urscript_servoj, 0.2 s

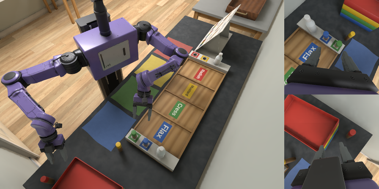R joints 89 103 94 119 -87 -80 64, 465 -518 967, 49 -21 -84, -38 -93 1, 50. L joints 77 20 109 103 33 94 7, 517 -74 990, 40 -39 -83, -69 -73 1, 68. Torso joints 709. Base. Camera 864 -283 1800, -47 30 -83, 56 83 -3
servoj([1.5563, 1.8013, 1.6371, 2.0702, -1.5175, -1.3939, 1.1177]) # right
rq_move(120) # right
servoj([1.3481, 0.3480, 1.9012, 1.7965, 0.5841, 1.6393, 0.1278]) # left
rq_move(72) # left
set_torso([0.709])
set_base([0.000, 0.000, 0.0000])

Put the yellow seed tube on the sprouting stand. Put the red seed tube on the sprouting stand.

servoj([1.5569, 1.8346, 1.5998, 2.0115, -1.5986, -1.2710, 1.0486]) # right
servoj([1.3438, 0.1762, 1.8746, 1.6537, 0.5202, 1.6066, 0.1568]) # left
rq_move(80) # left
set_base([0.000, 0.000, 0.0003])
